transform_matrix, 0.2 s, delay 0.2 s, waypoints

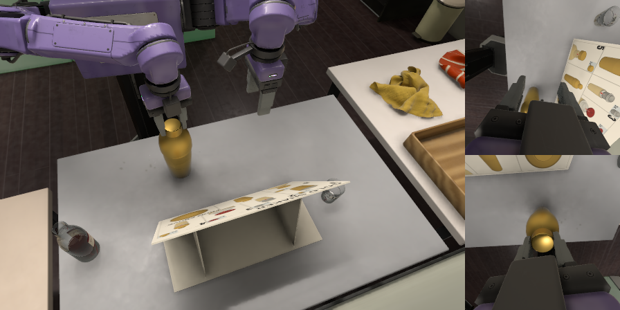R 474 95 205, 0 0 -100, 24 -97 0, 42. L 474 302 257, 0 0 -100, 100 7 0, 66. Base. Camera 934 114 738, -54 16 -83, 22 97 4
right matrix: 0.971 0.239 -0.001 0.474 0.239 -0.971 -0.002 0.095 -0.002 0.002 -1.000 0.205; gripper: 0.042
left matrix: -0.074 0.997 -0.001 0.474 0.997 0.074 0.004 0.302 0.004 -0.001 -1.000 0.257; gripper: 0.066
base: 0.000 0.000 0.000

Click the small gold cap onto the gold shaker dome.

right matrix: 0.971 0.237 0.004 0.473 0.237 -0.971 0.002 0.095 0.004 -0.001 -1.000 0.206; gripper: 0.032
left matrix: -0.087 0.996 -0.003 0.474 0.996 0.087 0.000 0.301 0.001 -0.003 -1.000 0.257
base: 0.000 0.000 0.001
